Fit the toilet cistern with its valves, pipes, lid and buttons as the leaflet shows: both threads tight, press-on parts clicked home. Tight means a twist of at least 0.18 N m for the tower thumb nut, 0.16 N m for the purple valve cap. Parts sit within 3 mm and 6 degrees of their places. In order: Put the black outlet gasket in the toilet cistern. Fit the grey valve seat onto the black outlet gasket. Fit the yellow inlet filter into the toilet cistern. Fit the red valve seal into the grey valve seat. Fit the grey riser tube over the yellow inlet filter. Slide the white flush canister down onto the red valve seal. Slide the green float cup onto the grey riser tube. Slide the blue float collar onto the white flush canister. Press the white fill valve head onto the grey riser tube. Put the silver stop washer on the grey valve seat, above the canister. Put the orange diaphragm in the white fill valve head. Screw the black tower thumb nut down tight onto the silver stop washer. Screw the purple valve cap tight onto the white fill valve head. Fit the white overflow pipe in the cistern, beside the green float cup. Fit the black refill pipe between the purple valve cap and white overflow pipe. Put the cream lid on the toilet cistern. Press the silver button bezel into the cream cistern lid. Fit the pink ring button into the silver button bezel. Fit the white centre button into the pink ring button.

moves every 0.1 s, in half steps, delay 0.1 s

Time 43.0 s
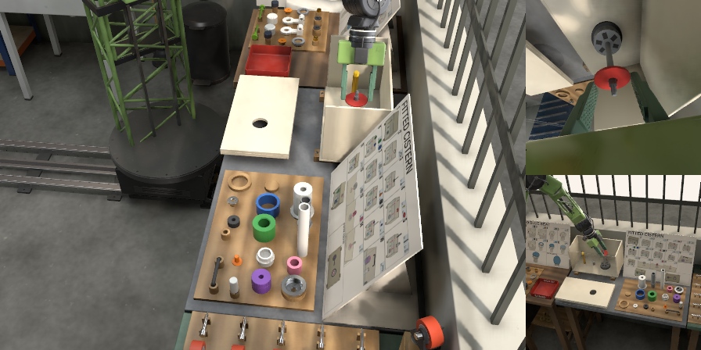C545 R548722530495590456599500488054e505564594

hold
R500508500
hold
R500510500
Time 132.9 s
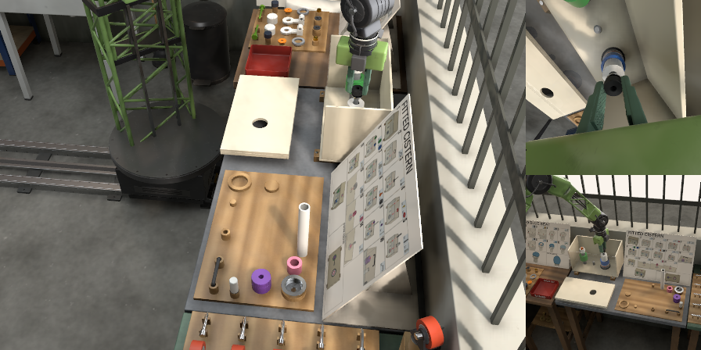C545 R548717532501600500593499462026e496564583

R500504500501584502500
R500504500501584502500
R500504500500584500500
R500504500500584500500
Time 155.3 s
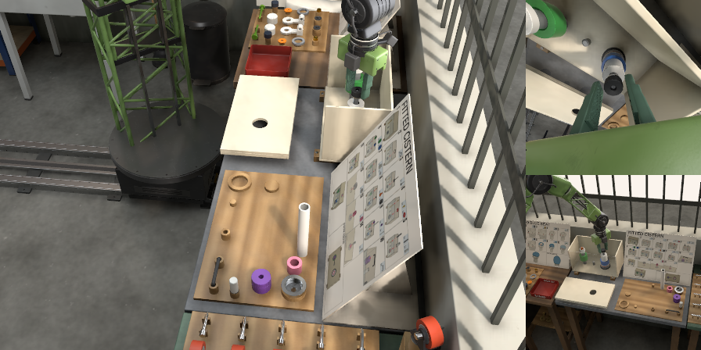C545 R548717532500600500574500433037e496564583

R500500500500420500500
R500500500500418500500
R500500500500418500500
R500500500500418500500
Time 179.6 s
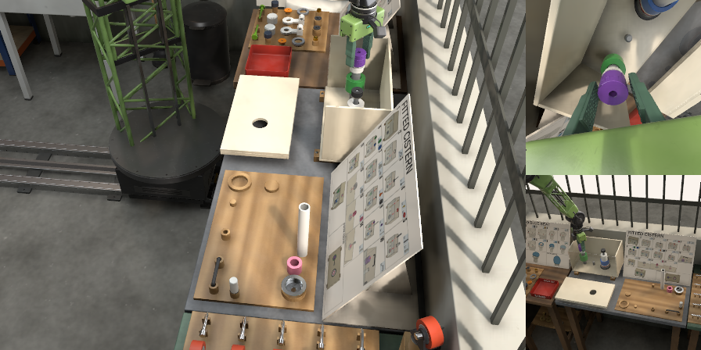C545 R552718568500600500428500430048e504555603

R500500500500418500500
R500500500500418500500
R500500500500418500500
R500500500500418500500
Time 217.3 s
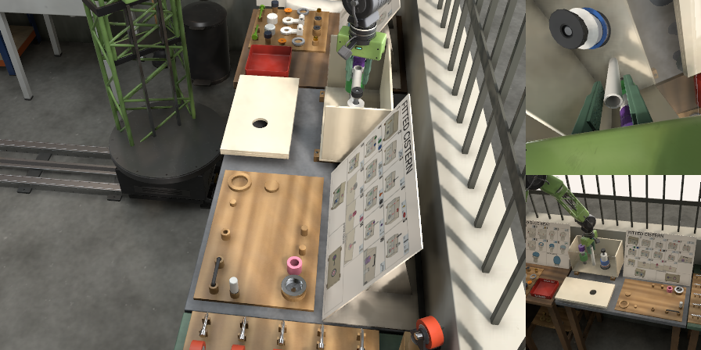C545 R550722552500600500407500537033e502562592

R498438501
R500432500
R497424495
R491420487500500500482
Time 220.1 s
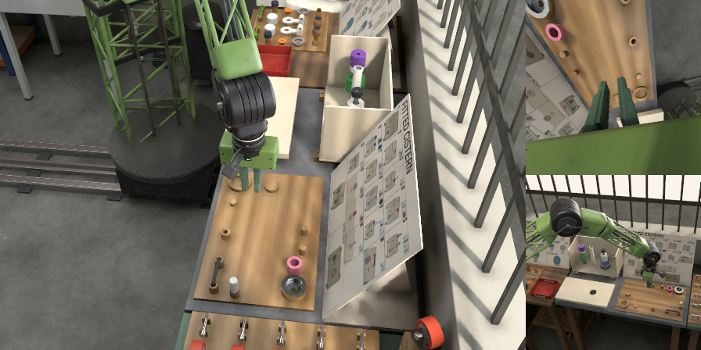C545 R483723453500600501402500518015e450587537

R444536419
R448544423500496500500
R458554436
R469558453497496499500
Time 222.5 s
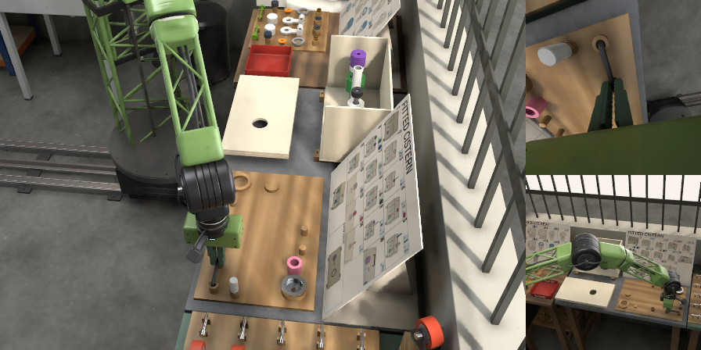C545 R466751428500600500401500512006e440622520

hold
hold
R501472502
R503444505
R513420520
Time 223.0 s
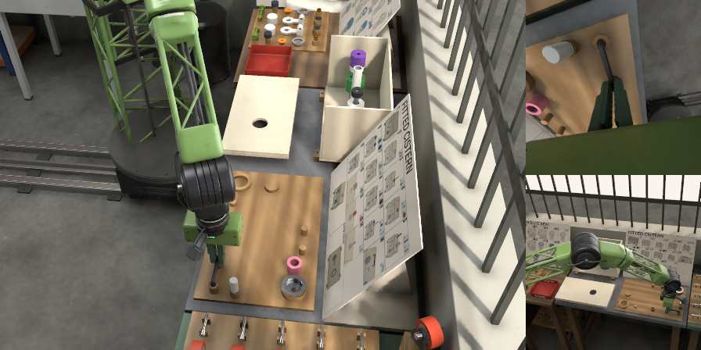C545 R467747429500600500401500512006e440620520

R525420539
R537426562
R544438576
R551454584
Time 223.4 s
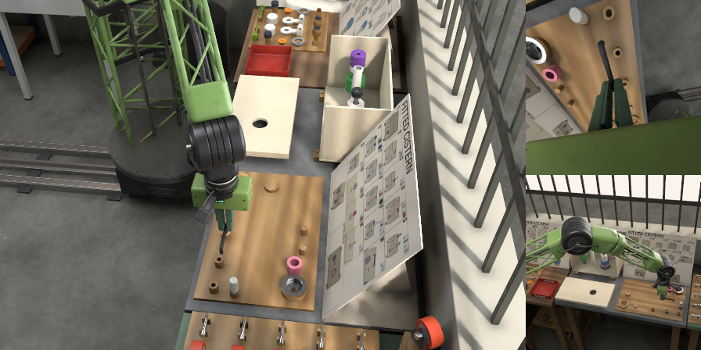C545 R473731439501600499401501512006e443603527

R556464590
R557468592
R557468592
R556470590
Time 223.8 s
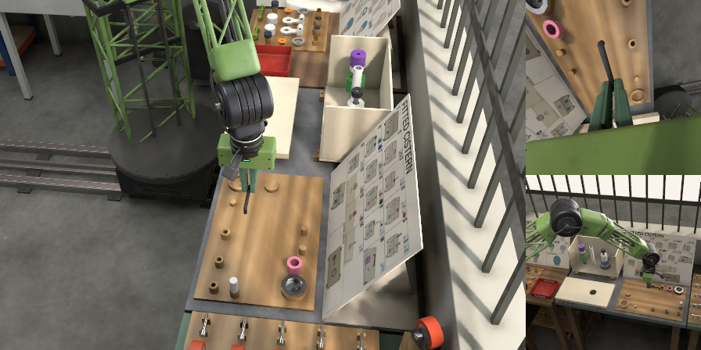C545 R485723458500600499401500512006e451585538

R555470591
R556470593
R557470592
R557472592
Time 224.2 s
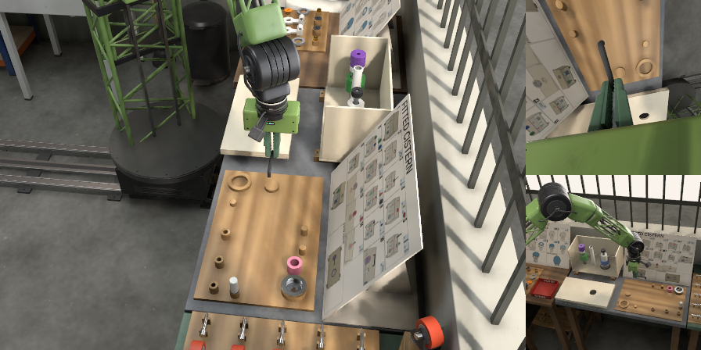C545 R497716478500600500401500512006e459572550

R556472590
R557470592
R557470592
R556470590
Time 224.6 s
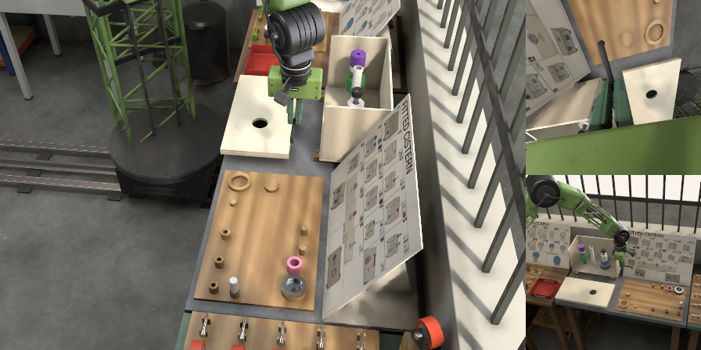C545 R510710498500600500401501512006e467562562

R555470591
R556470593
R557472592
R556470590
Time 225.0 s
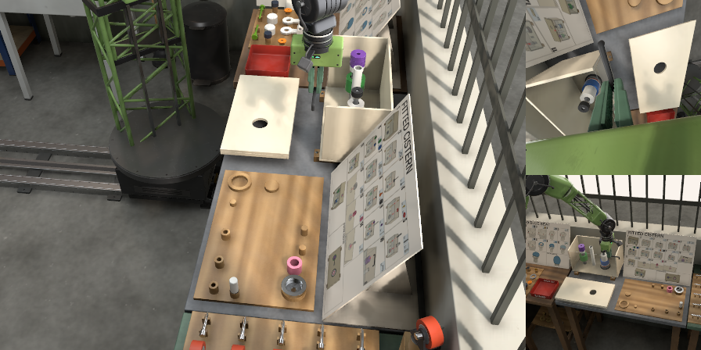C545 R522703518500600500401500512006e475553576

R555470591
R556470593
R557472592
R557474592
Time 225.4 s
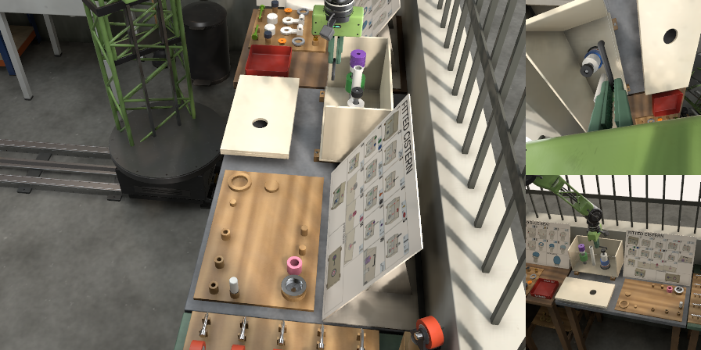C545 R535697538500600500401500512006e482546590

R556480593
R556494590
R553512583
R541536564
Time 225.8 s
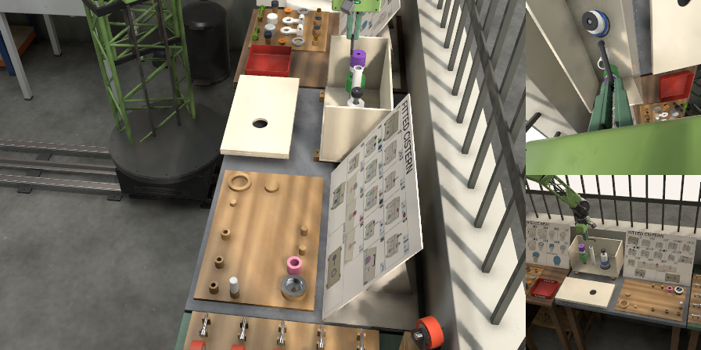C545 R547694558500600500401500512006e488542603

R527554542
R514556522
R505544509
R501524502
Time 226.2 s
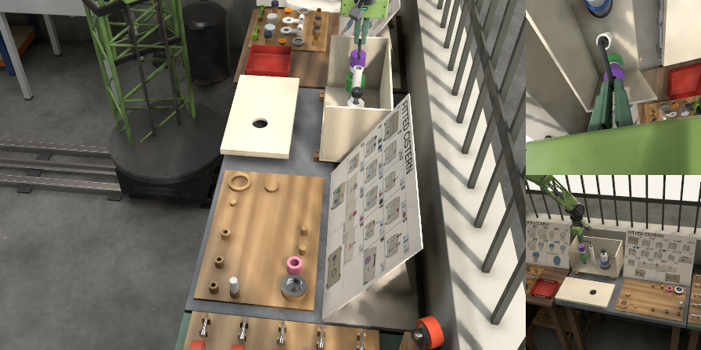C545 R552705566500600500401500512006e497547606

R500508500500498500500
hold
hold
R500512500
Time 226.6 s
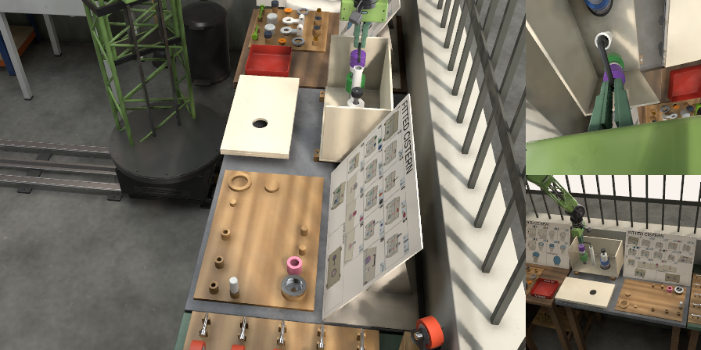C545 R552707566500600500401500511006e498548605

R500524500
R500526500
R500518500
R500516500
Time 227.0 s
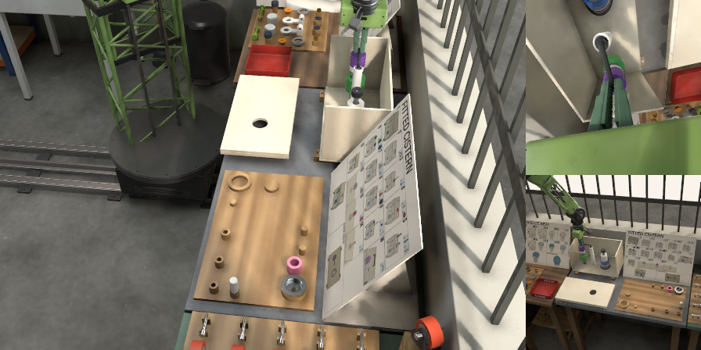C545 R552711566500600500401500511006e500551604

R500518500
R500520500
R500520500
R500522500
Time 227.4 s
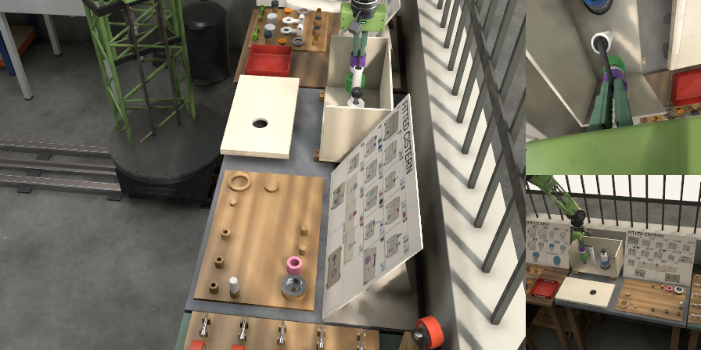C545 R552713566500600500401500512006e501553603

R500526500
hold
hold
R500514500
R500504500500500500510
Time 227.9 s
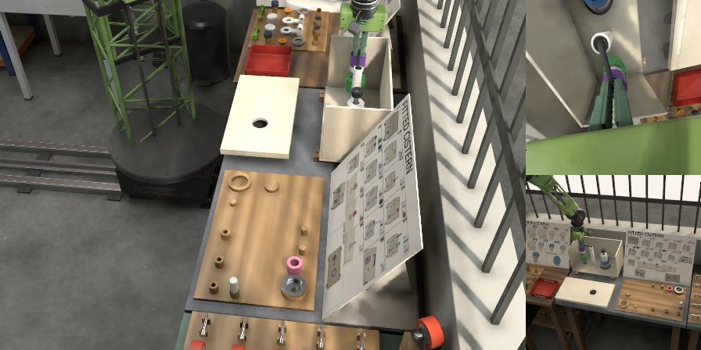C545 R552713566501600500401501512006e502553603

R500500500500500500507
hold
hold
R497496499
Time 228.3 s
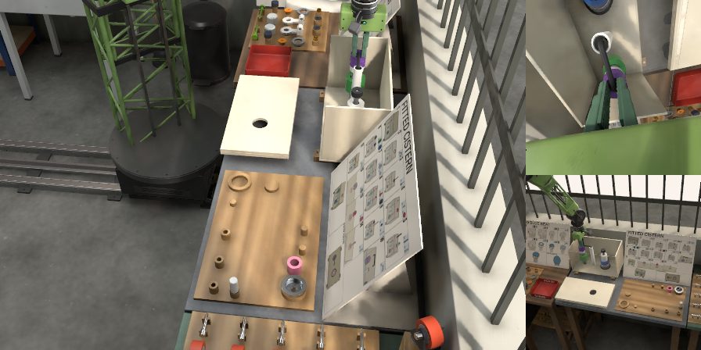C545 R552713566501600500401501512013e501553603

R497474499
R494450497500498500540
R480438488500488500540
R464440474500476500540
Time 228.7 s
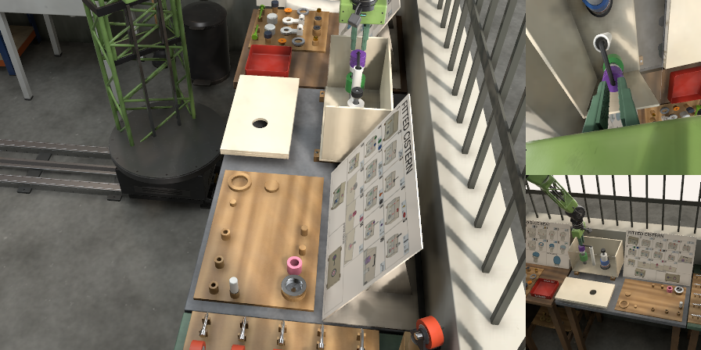C545 R551706566501600500400501510020e499549605

R447456464500468500540
R441474461500464500540
R440490459500464500540
R440498459501464502535
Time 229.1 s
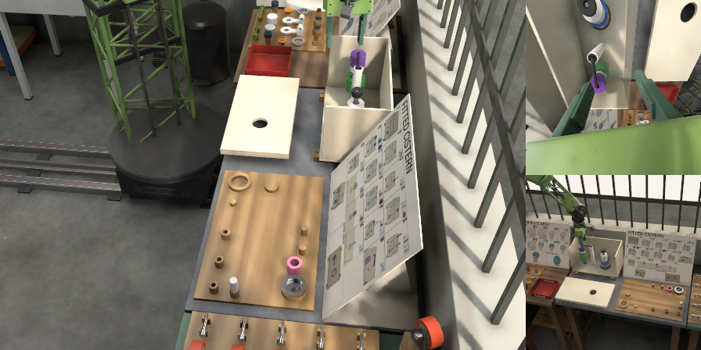C545 R540698558501600500401501485076e488542603

R442502463501464502500
R445506464500464500500
R445508464498464501500
R446508465498464501500
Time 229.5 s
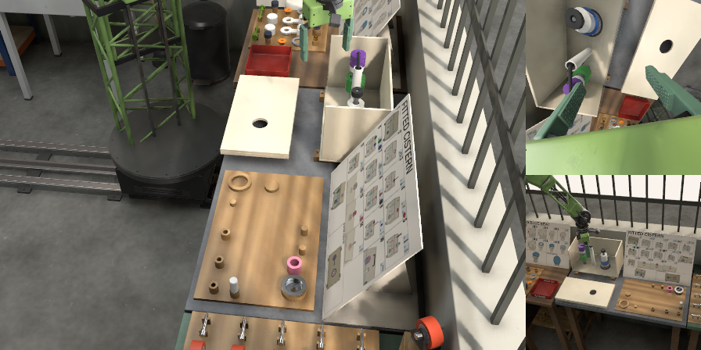C545 R527698550501600500409501459104e481540597

R448508466500464500500
R447508464500464500500
R447508464500464500500
R448508466500464500500
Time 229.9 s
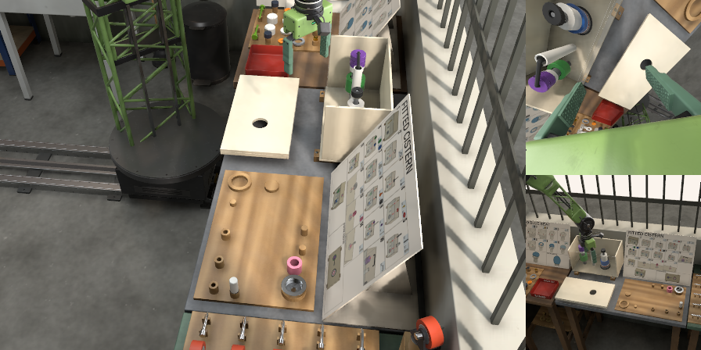C545 R515700542501600500424501436104e474540591

R447508467498464501500
R446508465498464501500
R447510464500464500500
R446516463500464500500
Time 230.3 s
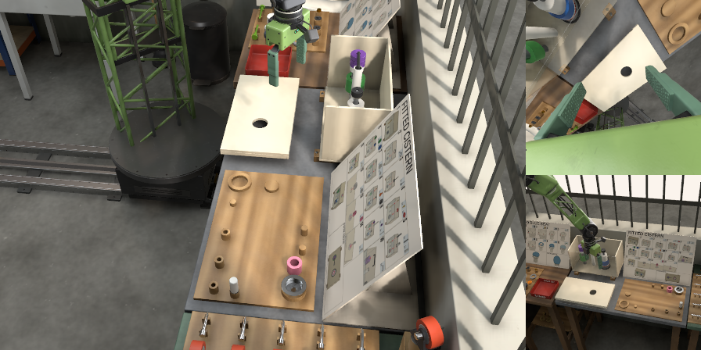C545 R504702535501600500444500417104e468540585

R445524464500464500500
R446528465500464500500
R448540466498464501500
R452556469498466501500
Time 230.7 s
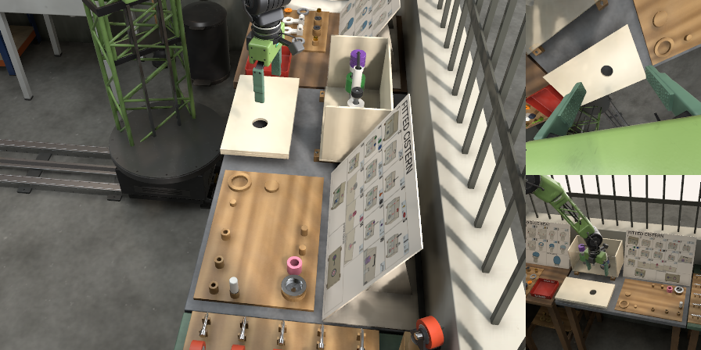C545 R492707527501600500469500405104e461543577

R466578477501472502500
R479590486500480500500
R493592495500490500500
R497584499
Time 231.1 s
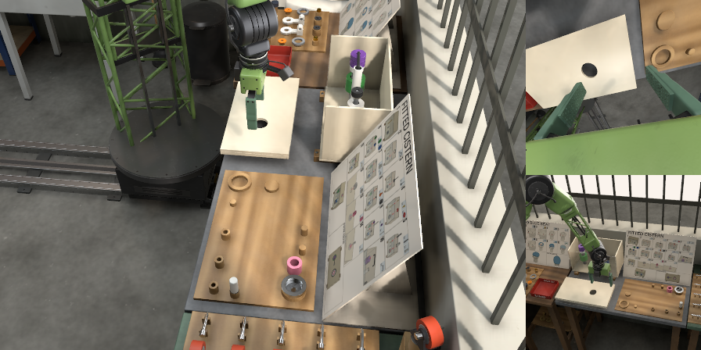C545 R485725523500600500487500401104e461554565

R500566500498500501500
R500546500
R500522500
R500508500
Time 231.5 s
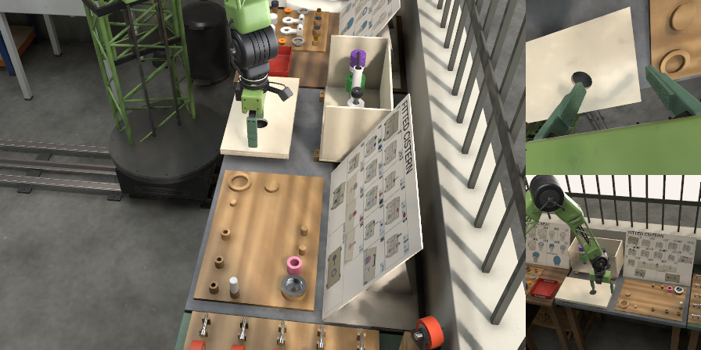C545 R485737523500600500488500401104e465565558

hold
hold
R500524500
R500548500
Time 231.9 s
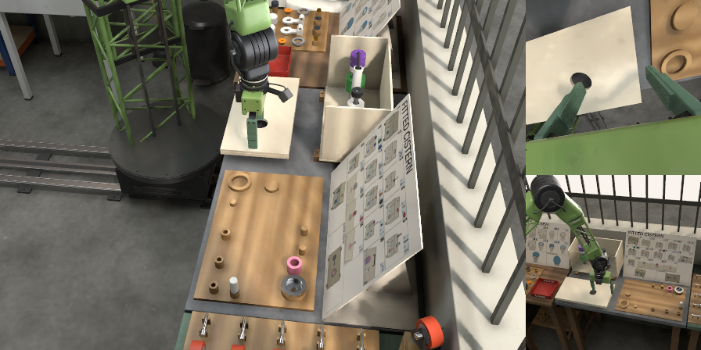C545 R485738523500600500488500401104e465566558

R502552499
R500538500
R500518500
R500508500
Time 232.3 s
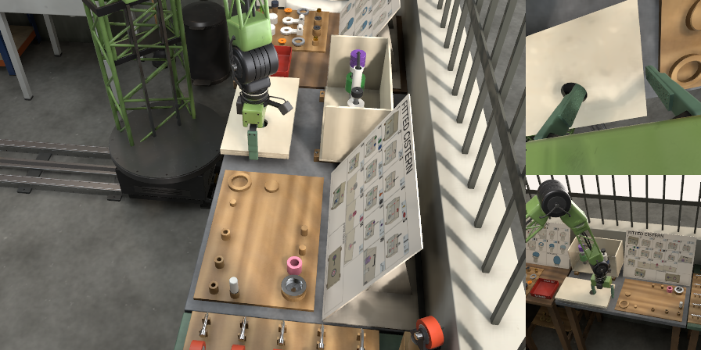C545 R485748523500600500488500401104e468574553

hold
R500500500500500500477
hold
hold
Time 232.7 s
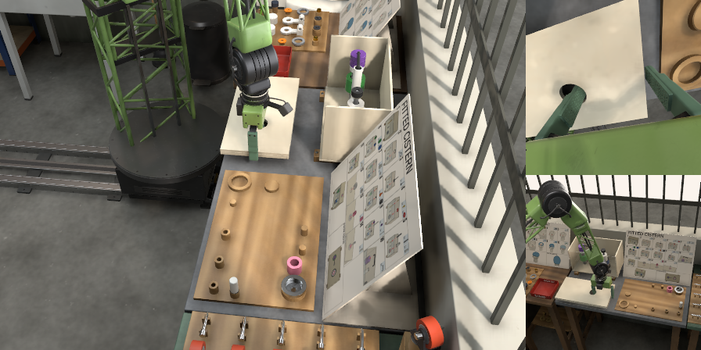C545 R485748523500600500488500401096e468575553

hold
hold
hold
hold
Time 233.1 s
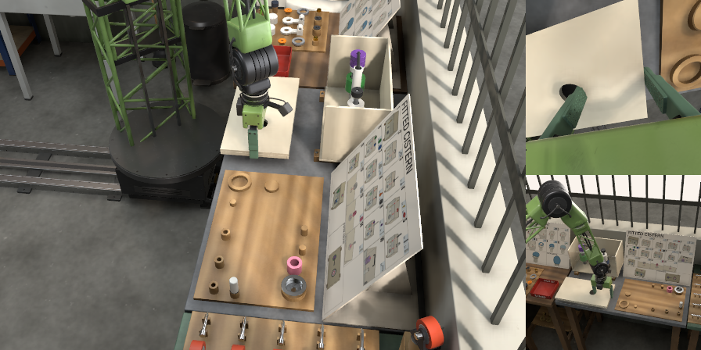C545 R485748523500600500488500401091e468575553

hold
R501474502
R500444500
R499416503
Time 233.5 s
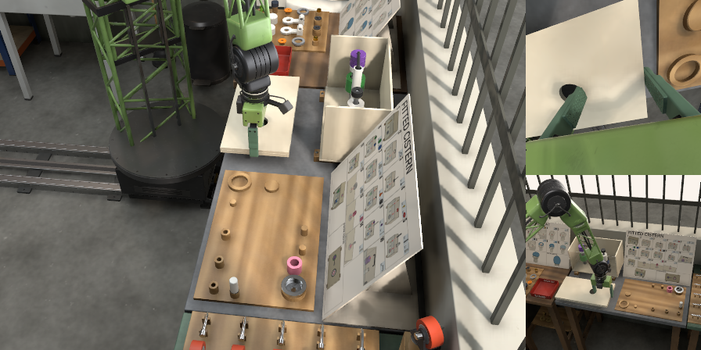C545 R485745522500600498488498401091e468573554

R499398503
R501390502
R503390501
R517398498
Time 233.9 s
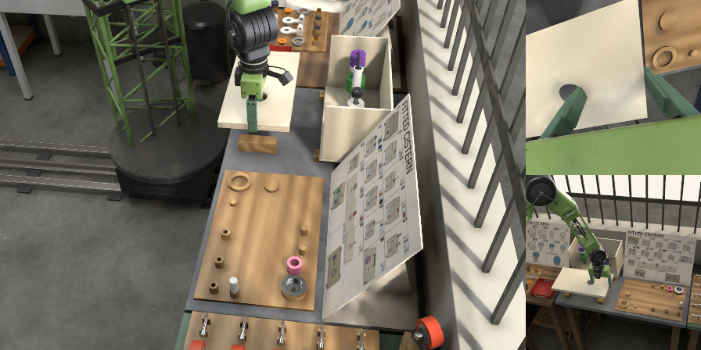C545 R485723523500600499488499401091e462557564

R534408496
R563424494
R583442490
R598462489
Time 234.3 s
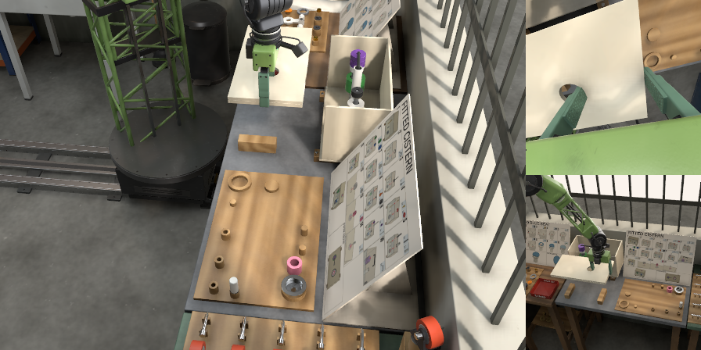C545 R495705522500600499487499401091e461545575

R603476489
R607488489
R607490489
R607494489
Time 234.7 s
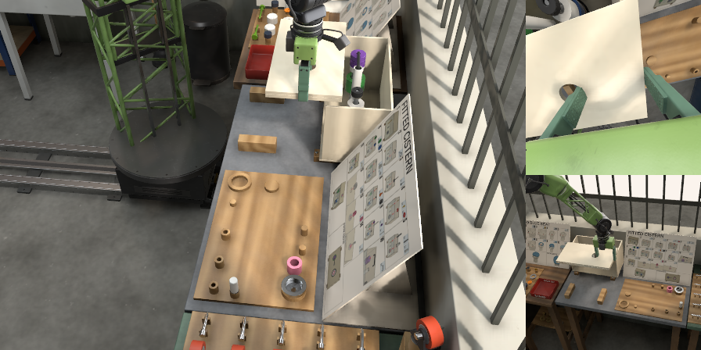C545 R518700519499600499487499401091e471548579

R606494487
R596496490
R581500491
R556510495
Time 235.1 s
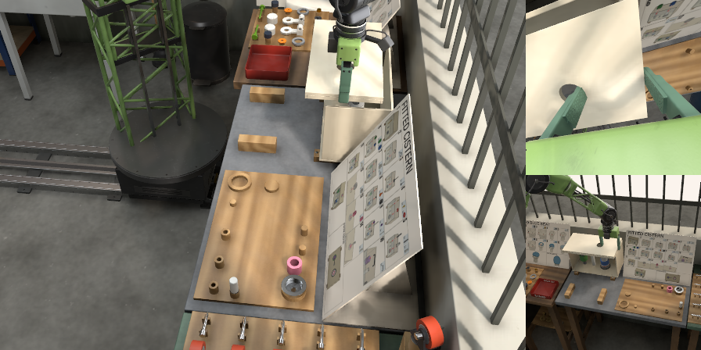C545 R540700516499600499487499401091e483556580

R532520497
R512514498
hold
hold
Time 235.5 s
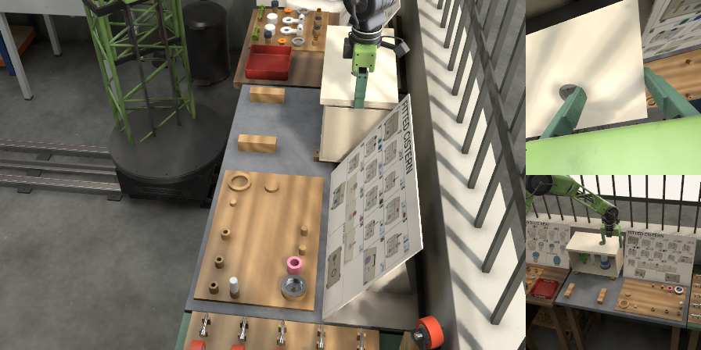C545 R546703515500600498488498401091e489561579

hold
R499506503506500499500
R499512503
R499516503
R499512503
